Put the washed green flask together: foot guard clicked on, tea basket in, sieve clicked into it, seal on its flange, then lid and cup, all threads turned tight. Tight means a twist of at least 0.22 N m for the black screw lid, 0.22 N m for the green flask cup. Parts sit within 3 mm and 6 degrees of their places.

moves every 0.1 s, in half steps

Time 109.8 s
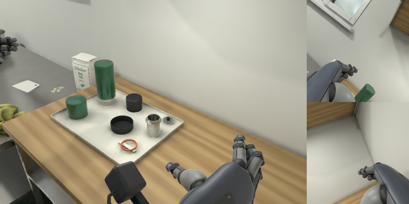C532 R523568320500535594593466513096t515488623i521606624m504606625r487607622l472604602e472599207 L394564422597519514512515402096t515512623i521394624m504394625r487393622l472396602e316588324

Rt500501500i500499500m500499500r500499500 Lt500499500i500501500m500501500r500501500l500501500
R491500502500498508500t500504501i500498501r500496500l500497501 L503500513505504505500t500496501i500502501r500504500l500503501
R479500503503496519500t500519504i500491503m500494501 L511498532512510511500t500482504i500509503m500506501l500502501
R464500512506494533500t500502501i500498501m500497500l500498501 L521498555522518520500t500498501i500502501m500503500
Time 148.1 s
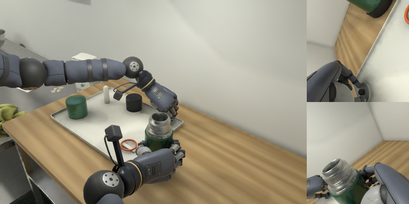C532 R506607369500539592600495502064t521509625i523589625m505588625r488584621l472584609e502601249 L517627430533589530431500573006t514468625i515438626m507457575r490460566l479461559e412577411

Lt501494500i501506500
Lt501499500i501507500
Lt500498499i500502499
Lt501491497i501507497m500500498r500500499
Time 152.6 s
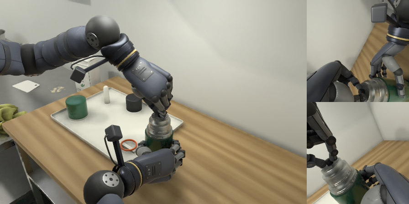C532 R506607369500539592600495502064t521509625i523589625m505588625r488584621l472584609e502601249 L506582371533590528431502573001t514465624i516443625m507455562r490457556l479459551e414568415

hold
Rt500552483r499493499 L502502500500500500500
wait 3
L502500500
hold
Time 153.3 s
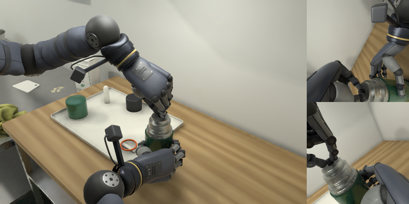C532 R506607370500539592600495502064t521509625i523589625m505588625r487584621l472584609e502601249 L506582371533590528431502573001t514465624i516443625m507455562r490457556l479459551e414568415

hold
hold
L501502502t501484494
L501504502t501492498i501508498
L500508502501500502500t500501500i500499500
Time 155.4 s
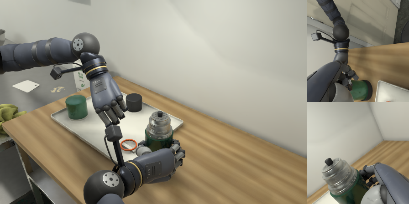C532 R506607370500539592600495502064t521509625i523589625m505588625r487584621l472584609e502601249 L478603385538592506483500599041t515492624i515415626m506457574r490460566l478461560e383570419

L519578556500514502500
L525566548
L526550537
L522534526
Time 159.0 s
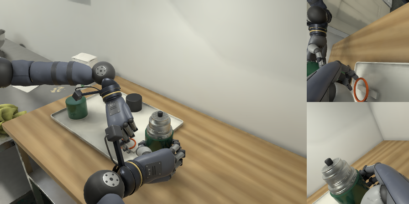C532 R506607370500539592600495502064t521509625i523589625m505588625r488584621l472584609e502601249 L482624394538592505487500599032t516482625i515415626m506457574r490460566l478461560e386578415

L474432456
L478422447
L485414445
L497410446500496500500
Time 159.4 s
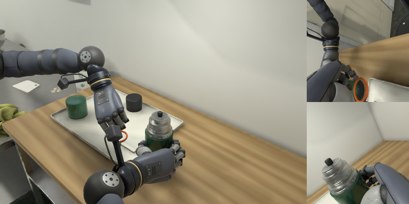C532 R506607370500539592600495502064t521509625i523589625m505588625r488584621l472584609e502601249 L477608384538592505487500599032t516482625i515415626m506457574r490460566l478461560e383573418

L507410448500492502500
L519410451498490501500
L528410454498488501500
L540414456500486502500
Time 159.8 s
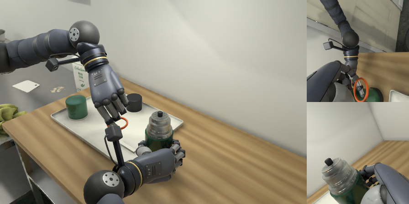C532 R506607370500539592600495502064t521509625i523589625m505588625r488584621l472584609e502601249 L480588373537593507480500598032t516482625i515415626m506457574r490460566l478461560e392568420

L551418461500486502500
L568430474500486502500
L581448490500486502500
L582482510500486500500
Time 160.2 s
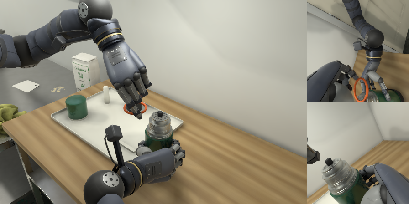C532 R506607370500539592600495502064t521509625i523589625m505588625r488584621l472584609e502601249 L494573367534593511469500595032t516482625i515415626m506457574r490460566l478461560e411563419

L572514524500488500500
L552528530500490500500
L535526525500492500500
L517516515
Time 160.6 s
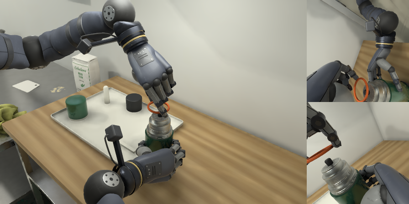C532 R506607370500539592600495502064t521509625i523589625m505588625r488584621l472584609e502601249 L505577372532594514462499593032t516482625i515415626m506457574r490460566l478461560e418563416

L505506505
L500502502500500498500
hold
hold
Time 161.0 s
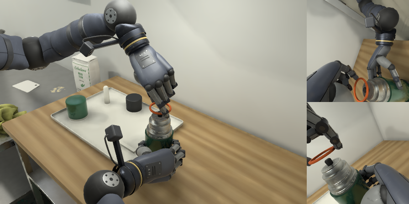C532 R506607370500539592600495502064t521509625i523589625m505588625r488584621l472584609e502601249 L506578373533593514462499592032t516482625i515415626m506457574r490460566l478461560e417563416

L502514500
L503526503499500498500
L501528502
L501522502
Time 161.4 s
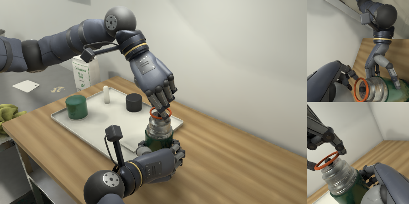C532 R506607370500539592600495502064t521509625i523589625m505588625r488584621l472584609e502601249 L506582373534593514462501592032t516482625i515415626m506457574r490460566l478461560e416566416

L502516500t500499500
L502512500t500498500
hold
Lt500499500
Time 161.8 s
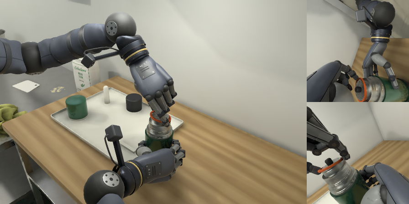C532 R506607370500539592600495502064t521509625i523589625m505588625r488584621l472584609e502601249 L506584373534593514462500592031t516482625i515415626m506457574r490460566l478461560e415567416

Lt499500500
Lt499501500
hold
hold
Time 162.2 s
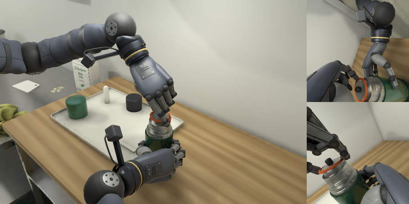C532 R506607370500539592600495502064t521509625i523589625m505588625r488584621l472584609e502601249 L506584373534593514462500592032t515483625i515415626m506457574r490460566l478461560e415567416

Lt501500500i500499500
Lt501501500i500498500
L501500502500500502500
L504496501495500511500t500507500i500499500
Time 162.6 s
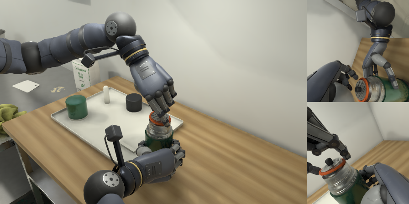C532 R506607370500539592600495502064t521509625i523589625m505588625r488584621l472584609e502601249 L506584373534593514462500592033t516483625i515413626m506457574r490460566l478461560e415567416

L506494500490500522500i500502500
L509490498485500533500i500504500
L509490496484500537500t499502500i500503500
L509490498487500536500
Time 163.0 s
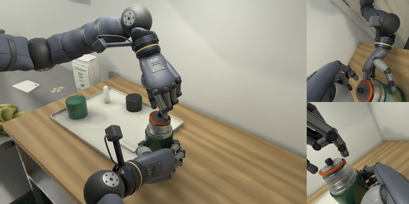C532 R506607370500539592600495502064t521509625i523589625m505588625r488584621l472584609e502601249 L507582372513599505462501592038t516489625i515416626m506457574r490460566l478461560e424563413

L507494498489500528500
L504496499494500515500
L502498500499500506500
L500500502
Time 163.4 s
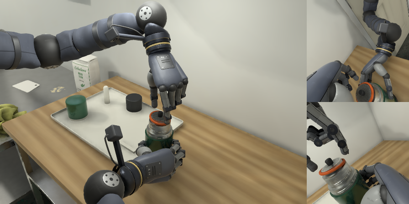C532 R506607370500539592600495502064t521509625i523589625m505588625r488584621l472584609e502601249 L507581372500600500462500592038t515490625i515416626m506457574r490460566l478461560e429560411

hold
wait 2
L502502500t500493500i500508500
L504502501t500499500i500502500
Lt500495499i500505499m500500497r500500498l501499498
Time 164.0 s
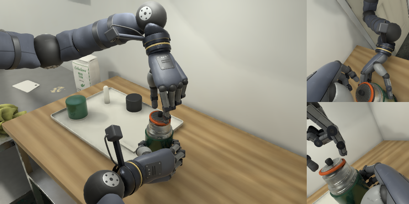C532 R506607370500539592600495502064t521509625i523589625m505588625r488584621l472584609e502601249 L507581372500600500462500592032t515486625i515421626m506457574r490460566l478461560e430560411

L502502500t500497500i500505500m500499500r500501500l501500500
Li500505500r500500501
Lt500496500m500500502r500500501l500500501
Li500503500m500501500
L502504500t500494499i500506499m500500497r500500497l500499498
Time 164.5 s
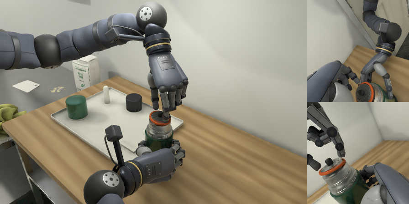C532 R506607370500539592600495502064t521509625i523589625m505588625r488584621l472584609e502601249 L507582372500600500462500592026t515482624i515425626m506457574r490460566l479461559e430560411

L502508500t500498500i500503500m500500499r499500500l501500500
L502514500t500501500i500499500m500500501r500500501l500500501
L500518502t500502500m500500502
L500522502
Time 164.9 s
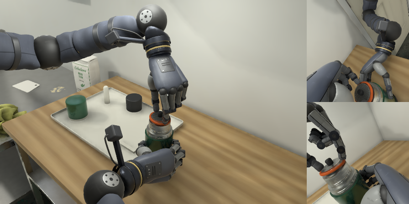C532 R506607370500539592600495502064t521509625i523589625m505588625r488584621l472584609e502601249 L507583372500600500462500592023t515480624i515427625m506457574r490460566l479461560e429561411

L501526502
L502528500t501502501
L502528500
hold
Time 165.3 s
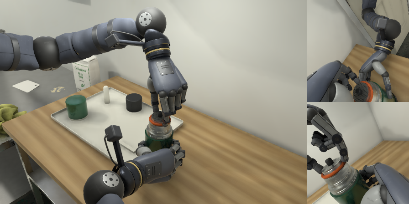C532 R506607369500539592600495502064t521509625i523589625m505588625r488584622l472584609e502601249 L507584371500600501462499592026t515482624i515425625m506457574r490460566l478461560e429561411

Lt500495500i500505499m500500499r500500498l501500498
Lm500500497r500500497
L501518502t500496500i500504500m500500498r500500498
L503500503t500499500i500500501m500500501r500500501l500500501
L509478506498496501500t500501500i500498500r500500502
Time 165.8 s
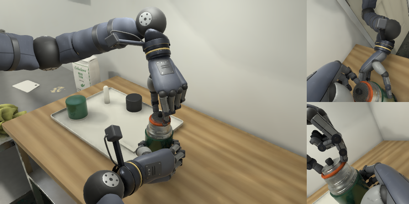C532 R506607370500539592600495502064t521509625i523589625m505588625r488584622l472584609e502601249 L507584372500600501462499592025t514482624i515426625m506457572r490460564l479461558e429561411

L529460524498482500500t500503500i500497500
L548452547500468500500t500506500i500494500
L547470574500462500500t500514500i500486500
L536492596500458500500t501519500i500480500
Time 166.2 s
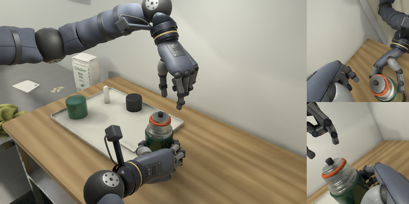C532 R506607369500539592600495502064t521509625i523589625m505588625r488584622l472584609e502601249 L515576381499600500444499583035t514488624i515419626m506457574r490460566l479461559e432555412

L518512608500456498500
L504522608500456498500
L494532606500458500500t500503500
L489538602500458500500
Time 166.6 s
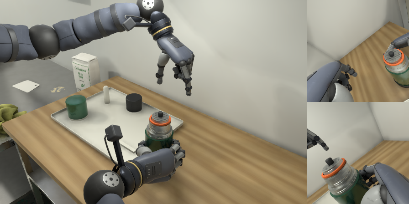C532 R506607370500539592600495502064t521509625i523589625m505588625r488584622l472584609e502601249 L517580403499600500421500561058t515503624i515403625m506457574r490460566l479461559e425555416

L481542600500456500500
L475544599502456500500
L469546597502458499500
L466546593500458498500
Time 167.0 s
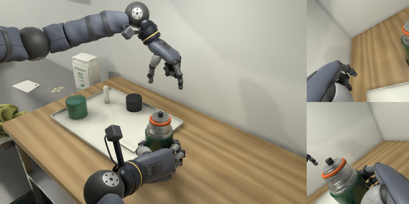C532 R506607370500539592600495502064t521509625i523589625m505588625r488584622l472584609e502601249 L512589425500600500406500533058t515503624i515403625m506457574r490460566l479461559e415558419

L460548591500458500500
L457548588502458500500
L448548584502456500500
L440546575500458500500
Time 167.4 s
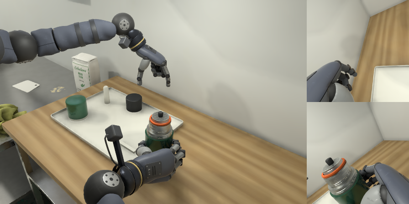C532 R506607370500539592600495502064t521509625i523589625m505588625r488584622l472584609e502601249 L504598441500600500400500506058t515503624i515403625m506457574r490460566l479461560e404561422

L436540558500462500500
L438532540500468500500e444534494
L450522518500476500500e468570473
L459512506500482500500e488590458
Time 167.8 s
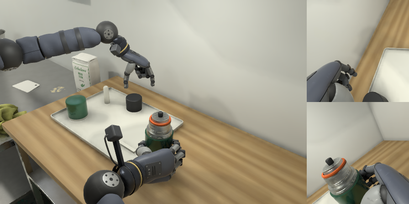C532 R506607370500539592600495502064t521509625i523589625m505588625r488584622l472584609e502601249 L489606453501600500403500477058t515503624i515403625m506457574r490460566l479461560e393569420

L468508502501486502500e500572461
Le502536478
hold
hold
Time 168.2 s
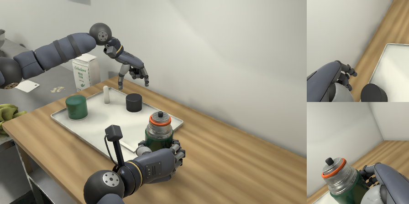C532 R506607370500539592600495502064t521509625i523589625m505588625r488584622l472584609e502601249 L485607453500600500404500471058t515503624i515403625m506457574r490460566l479461560e393578415

L502500500
L500506500t500493500i500505500
L500518500
L502532500i500505500
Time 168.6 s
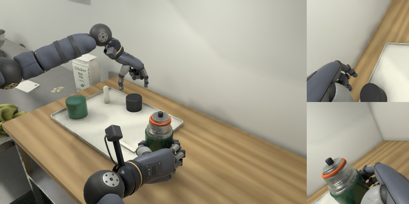C532 R506607370500539592600495502064t521509625i523589625m505588625r488584622l472584609e502601249 L485608453500600500404500471051t515498624i515407625m506457574r490460566l479461560e392579414

L502542500t500494500i500505500
L502548500t500494500i500505500
L500548500t500494500i500505500
L502540500t500495500i500505500
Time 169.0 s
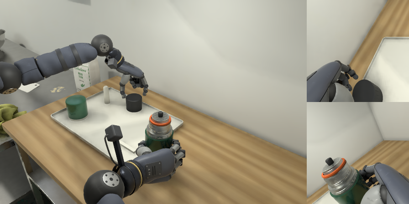C532 R506607370500539592600495502064t521509625i523589625m505588625r488584622l472584609e502601249 L485617453499600500404500472042t515492624i515413625m506457574r490460566l479461560e392582412

L502530500t500495500i500505500
L502520500t500501500i500505500
L500510500t500497500
Lt501487499i501513499m500500498r500500498l500500498
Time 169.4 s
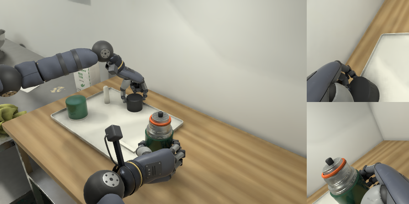C532 R506607370500539592600495502064t521509625i523589625m505588625r488584622l472584609e502601249 L485621453500600500404500472039t515491624i515416625m506457574r490460566l479461560e392583411

Lt502476497i502521497m500500497r500500497
Lt502474496i502524496m500500497l501500497
L501498502t501473496i502526496m500500497r500500497
L502488500m500500497r500500497l501499497
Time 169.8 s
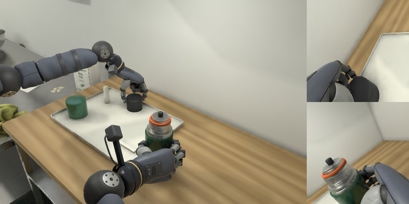C532 R506607370500539592600495502064t521509625i523589625m505588625r488584622l472584609e502601249 L485622453499600500404500472036t515488624i515417625m506456571r490460563l479461557e392583411

L502474500501498494500t502473496m500500497
L500462500509498482500m500500497r500500497l500500498
L496458499514496470500m500500497l500500498e456528477
L495456497519496459500i503526496m500500497r500499497l500500498e454554453
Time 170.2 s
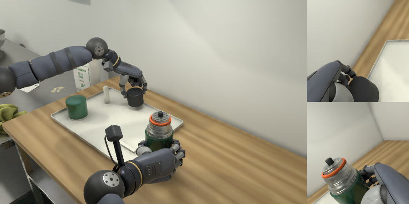C532 R506607370500539592600495502064t521509625i523589625m505588625r488584622l472584609e502601249 L485614453512599506405513470036t515488624i514417625m506456567r490460560l479460554e387585410

L495462497522496454500e460566438
L495470497521494456500m500499497l500499498e475568430
L494482499517494467500r499499498e491554438
Le498528467
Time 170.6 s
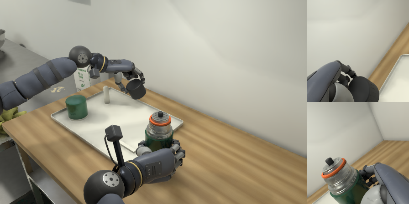C532 R506607370500539592600495502064t521509625i523589625m505588625r488584622l472584609e502601249 L485607453540589521415545471036t515488624i515417625m506456563r490459557l479459552e381598397

hold
L501500502r500498499l500499499
hold
L502492499501500494500e502506492
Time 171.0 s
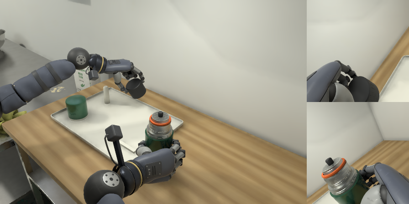C532 R506607370500539592600495502064t521509625i523589625m505588625r488584622l472584609e502601249 L485607453541589521416546471036t515488624i515417625m506455563r490457556l478458551e381599396

L505478495502502482500e508518475
L509460490504504468500e507524465
L514440487505504454500e498522468
L518428486504506443500
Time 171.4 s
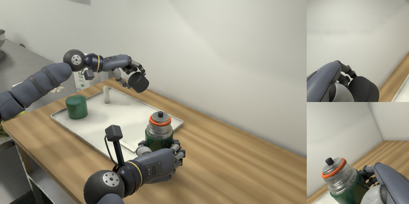C532 R506607370500539592600495502064t521509625i523589625m505588625r488584622l472584609e502601249 L487598451560577523428564475036t515488624i515417625m506455563r490457556l478458550e382603390

L523426489503508441500e497508489
L527428499498508442500
L534432504492508442500
L538432505484512442500
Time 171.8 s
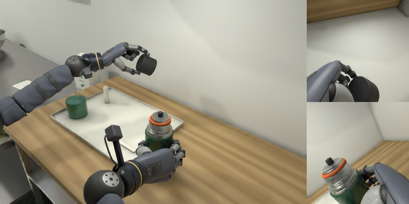C532 R506607370500539592600495502064t521509625i523589625m505588625r488584622l472584609e502601249 L493581450588545517460588476036t515488624i515417625m506455563r490457556l478458550e387606387

L539428502474516448500
L529440501475514461500
L512468501486506480500
hold
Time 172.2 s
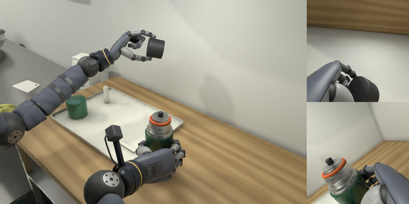C532 R506607370500539592600495502064t521509625i523589625m505588625r488584622l472584609e502601249 L500568449598520504483592465036t515488624i515417625m506455563r490457556l478458550e401606383

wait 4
L502502500
hold
hold
hold
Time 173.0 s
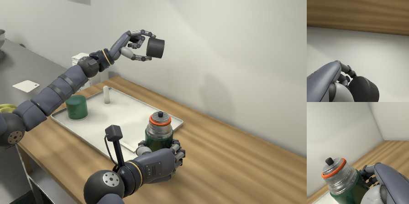C532 R506607370500539592600495502064t521509625i523589625m505588625r488584622l472584609e502601249 L500568449598520505483592465036t515488624i515417625m506455563r490457556l478458550e401606383

L495494497491496496500
L488484491479490493500
L489480487477490494500
L495480486480492497500
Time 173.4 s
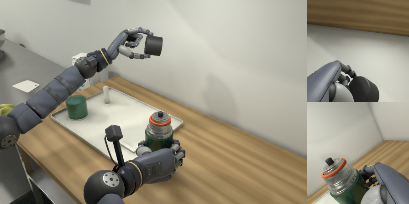C532 R506607370500539592600495502064t521509625i523589625m505588625r488584622l472584609e502601249 L498566448598517507488589455036t515488624i515417625m506455563r490457556l478458550e397608381

L499482487482494499500e430480546
L502478484484496498500e410454578
L505474481484498498500e399414613
L502486484481498503500e405382622
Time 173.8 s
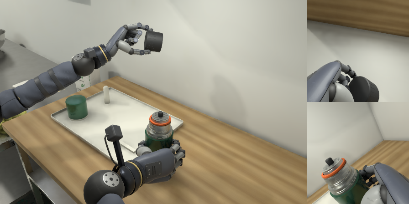C532 R506607370500539592600495502064t521509625i523589625m505588625r488584622l472584609e502601249 L498560444598517509491581442036t515488624i515417625m506455563r490457556l478458550e380598397

L504492483481502512500e434378605
L516494479481506520500e467386580
L525488475481510524500
L528486472481512526500
